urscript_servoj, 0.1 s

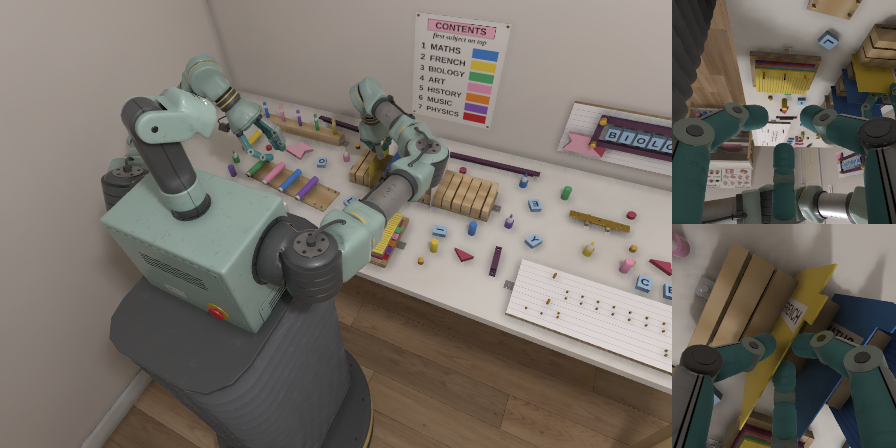R joints 81 15 -83 72 -144 102 -65, 637 -67 111, 24 -1 -97, 0 -100 1, 15, tips 0 -16 147, 14 8 147, -13 8 146. L joints 67 45 -40 131 -115 110 83, 381 109 272, 6 -57 -82, 82 50 -29, 29, tips 0 23 147, 19 -11 147, -20 -11 147. Torso joints 366. Base. Camera -271 -497 996, 52 36 -77, 46 -88 -10
servoj([1.4158, 0.2608, -1.4407, 1.2617, -2.5048, 1.7820, -1.1320]) # right
rq_move(228) # right
set_thumb([0.000, -0.016, 0.147]) # right
set_index([0.014, 0.008, 0.147]) # right
set_middle([-0.013, 0.008, 0.146]) # right
servoj([1.1611, 0.7837, -0.6994, 2.2908, -2.0120, 1.9116, 1.4484]) # left
rq_move(202) # left
set_thumb([0.000, 0.023, 0.147]) # left
set_index([0.019, -0.011, 0.147]) # left
set_middle([-0.020, -0.011, 0.147]) # left
set_torso([0.366])
set_base([0.000, 0.000, 0.0000])

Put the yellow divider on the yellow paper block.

servoj([1.4147, 0.2624, -1.4401, 1.2673, -2.5063, 1.7819, -1.1284]) # right
rq_move(238) # right
set_thumb([0.000, -0.011, 0.146]) # right
set_index([0.010, 0.006, 0.147]) # right
set_middle([-0.011, 0.006, 0.146]) # right
set_index([0.020, -0.011, 0.147]) # left
set_middle([-0.020, -0.012, 0.147]) # left
set_base([0.000, 0.000, -0.0003])
